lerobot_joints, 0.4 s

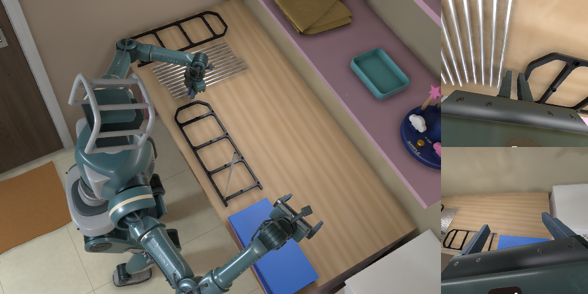R joints 111 75 -69 87 -76 77 -9, 513 -413 446, 74 36 -57, 44 -90 0, 110. L joints 53 64 -58 98 -99 98 40, 414 363 34, -16 -3 -99, 18 -98 0, 13. Torso joints 309. Base. Camera 8 -785 1728, 23 44 -87, 94 -32 8
{"right_j1.pos": 110.9, "right_j2.pos": 75.3, "right_j3.pos": -68.8, "right_j4.pos": 87.1, "right_j5.pos": -76.1, "right_j6.pos": 77.0, "right_j7.pos": -9.0, "right_grip.pos": 100, "left_j1.pos": 53.2, "left_j2.pos": 63.9, "left_j3.pos": -57.7, "left_j4.pos": 97.8, "left_j5.pos": -98.9, "left_j6.pos": 97.8, "left_j7.pos": 40.2, "left_grip.pos": 12, "t1.pos": 309.1, "forward.pos": 0.0, "left.pos": 0.0, "turn_left.pos": 0.0}

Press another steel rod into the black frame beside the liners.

{"right_j1.pos": 110.9, "right_j2.pos": 75.3, "right_j3.pos": -68.8, "right_j4.pos": 87.1, "right_j5.pos": -76.1, "right_j6.pos": 77.0, "right_j7.pos": -9.0, "right_grip.pos": 100, "left_j1.pos": 51.4, "left_j2.pos": 66.9, "left_j3.pos": -57.5, "left_j4.pos": 96.2, "left_j5.pos": -98.6, "left_j6.pos": 95.6, "left_j7.pos": 36.0, "left_grip.pos": 12, "t1.pos": 309.0, "forward.pos": 0.0, "left.pos": 0.0, "turn_left.pos": 0.0}
